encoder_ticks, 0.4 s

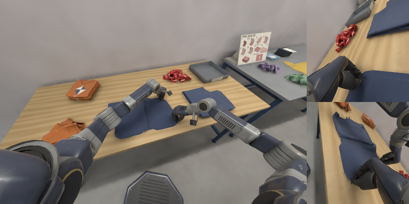R joints 46 63 -93 87 82 -54 -33, 488 -87 837, 0 0 -100, 35 94 0, 0, tips 15 38 126, 22 52 126, 4 52 126, -13 48 122, -28 55 109. L joints 7 58 -55 50 36 -55 13, 673 28 836, 0 0 -100, -93 36 0, 0, tips 15 -35 125, 21 -49 125, 4 -50 126, -13 -50 122, -28 -53 109. Torso joints 571. Base. Head 9 49. Camera 110 11 1430, 65 10 -75, 15 -99 0
2569,2762,992,3040,2981,1437,1670,0,15,38,126,22,52,126,4,52,126,-13,48,122,-28,55,109,2127,2704,1420,2619,2457,1423,2199,0,15,-35,125,21,-49,125,4,-50,126,-13,-50,122,-28,-53,109,571,0,0,2048,2146,2603

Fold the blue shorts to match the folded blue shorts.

2565,2760,991,3033,2980,1437,1668,1,19,73,109,20,32,118,4,42,121,-13,47,122,-28,49,109,2126,2701,1419,2613,2458,1427,2197,0,21,-79,100,18,-27,113,5,-38,118,-13,-47,122,-28,-48,109,571,0,0,2048,2146,2602
